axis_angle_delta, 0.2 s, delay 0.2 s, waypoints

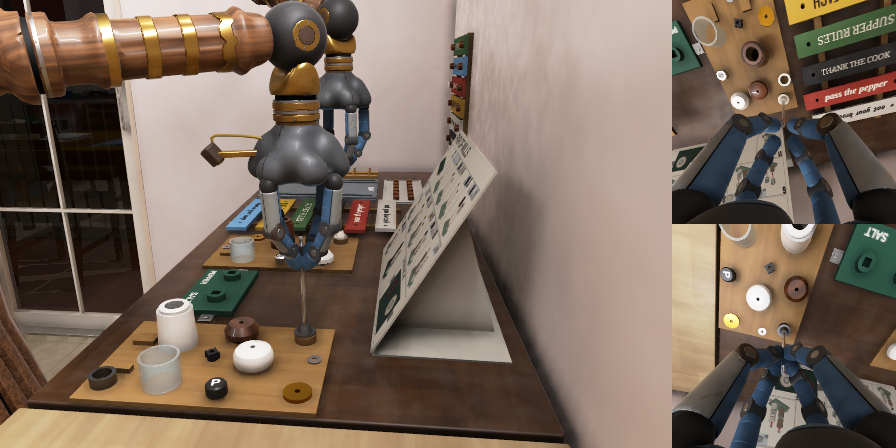R 738 -157 141, 0 0 -100, 50 87 0, 2, tips 0 -12 179, 11 0 180, 0 10 179, -11 0 180. L 744 275 198, 0 0 -100, -50 86 0, 21, tips 0 20 179, 20 0 179, 0 -20 179, -20 0 179. Base. Camera 863 -802 390, -11 95 -30, 99 11 -1

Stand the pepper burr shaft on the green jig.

right position: 0.0 0.0 0.2; rotation: 0.99 0.13 0.09 0.1; gripper: 0.0; thumb: 0.0 0.5 -0.3; index: -1.0 0.0 -0.6; middle: 0.0 -1.0 -0.6; ring: 1.0 0.0 -0.6
left position: 0.0 -0.1 0.0; rotation: -0.10 0.38 0.92 0.2; gripper: 2.1; thumb: 0.0 0.0 0.0; index: 0.0 0.0 0.0; middle: 0.0 0.0 0.0; ring: 0.0 0.0 0.0
base: 0.1 0.0 0.0
